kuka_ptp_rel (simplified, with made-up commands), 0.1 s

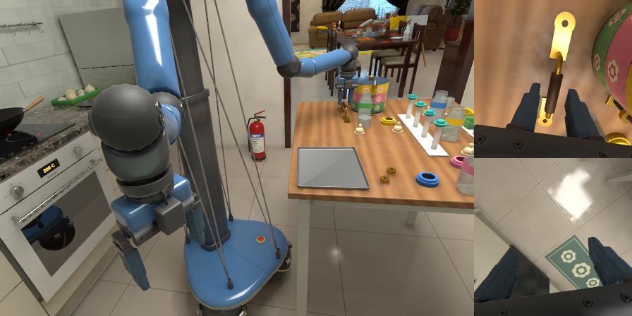R joints 37 29 85 0 -114 -37, 491 -525 201, 0 0 -100, 0 100 0, 94. L joints 66 17 80 0 -97 -121, 269 635 67, -1 0 -100, 83 56 -1, 36. Torso joints 803. Base. Camera 787 -650 519, -63 61 -48, 73 67 -10

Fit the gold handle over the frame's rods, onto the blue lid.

L: PTP_REL {A1 -0.02, A2 -0.15, A3 -0.69, A4 0.00, A5 0.85, A6 0.03}
